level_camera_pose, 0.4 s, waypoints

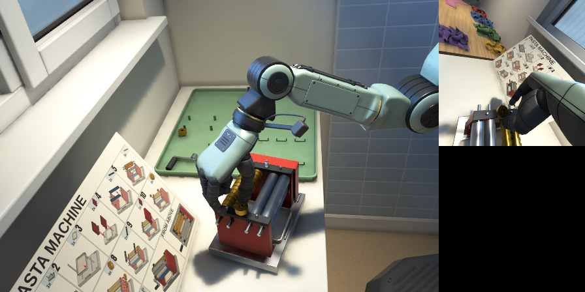R -39 563 573, 0 100 0, -86 0 -51, 17, tips 18 30 149, 20 79 149, 8 52 89, -14 48 80. Base. Camera 720, -7 59 81, 99 11 0
R490641393500600500414500449017t500500500i500500500m500500500r500500500 B500500500

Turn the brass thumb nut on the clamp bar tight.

R494641389500600500414500449015t502502500i500502501r500500499
